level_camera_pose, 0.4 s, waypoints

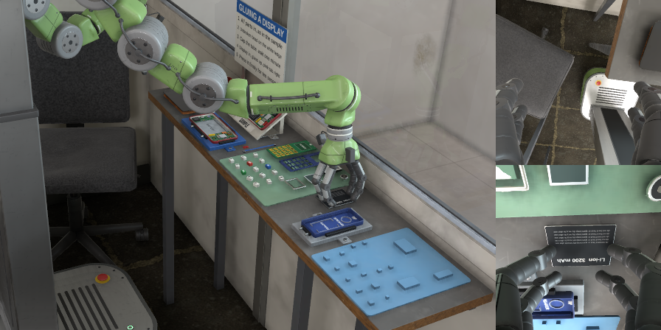R 264 941 1523, 8 98 -15, 88 0 48, 60, tips 19 -34 147, 18 43 147, -18 30 147, -18 -30 147. L -297 882 2174, 0 100 0, 57 0 -82, 126, tips 18 74 147, 18 -74 147, -18 -74 147, -18 74 147. Base. Camera 961, 2 49 87, 100 -5 0
R566735631508598485588500548060t500500500i500500500m500500500r500500500 L426721794500600500557500418126t500500500i500500500m500500500r500500500 B500500500

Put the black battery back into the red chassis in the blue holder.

R566736631508598485588500548045t500516496i500474496m500479495r500521495 L426721794500600500556500417126
